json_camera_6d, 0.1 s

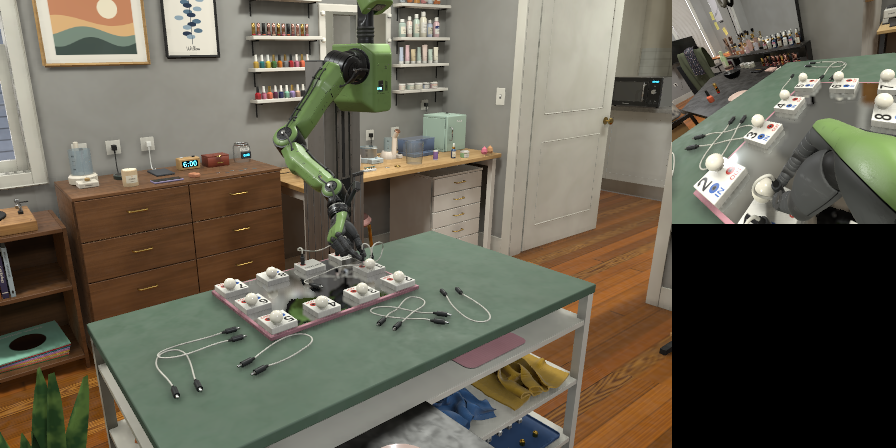R 67 84 1472, 63 76 -15, -59 35 -73, 0, tips 13 36 124, 16 58 125, 6 44 66, -10 42 59. Base. Camera 1415, -2 -96 -29
{"arm": {"position": [0.067, 0.084, 1.472], "rotation": [0.501, -0.551, -0.667, -0.589, 0.348, -0.729], "gripper": 0.000, "thumb": [0.013, 0.036, 0.124], "index": [0.016, 0.058, 0.125], "middle": [0.006, 0.044, 0.066], "ring": [-0.010, 0.042, 0.059]}, "base": [0.000, 0.000, 0.000]}

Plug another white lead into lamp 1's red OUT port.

{"arm": {"position": [0.067, 0.089, 1.474], "rotation": [0.504, -0.555, -0.662, -0.580, 0.350, -0.735], "gripper": 0.000, "thumb": [0.013, 0.042, 0.123], "index": [0.016, 0.054, 0.124], "middle": [0.006, 0.044, 0.066], "ring": [-0.010, 0.042, 0.059]}, "base": [0.000, 0.000, 0.000]}
